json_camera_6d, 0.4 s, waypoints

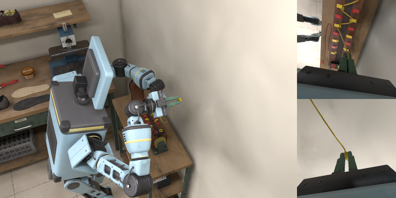R 129 6 1287, 92 -18 36, -23 -97 10, 11. L 48 70 1832, -1 69 72, 93 -27 27, 2. Base. Camera 1617, 0 -69 -73
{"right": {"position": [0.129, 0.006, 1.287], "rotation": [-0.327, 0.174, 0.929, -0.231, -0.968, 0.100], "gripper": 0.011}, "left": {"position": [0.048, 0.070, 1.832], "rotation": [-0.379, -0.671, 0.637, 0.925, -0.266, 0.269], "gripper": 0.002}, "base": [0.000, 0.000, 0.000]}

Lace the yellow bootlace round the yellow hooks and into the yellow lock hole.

{"right": {"position": [0.123, 0.041, 1.346], "rotation": [-0.405, 0.161, 0.900, -0.132, -0.984, 0.116], "gripper": 0.000}, "left": {"position": [0.093, 0.063, 1.911], "rotation": [-0.378, -0.665, 0.644, 0.926, -0.271, 0.264], "gripper": 0.000}, "base": [0.000, 0.000, 0.000]}
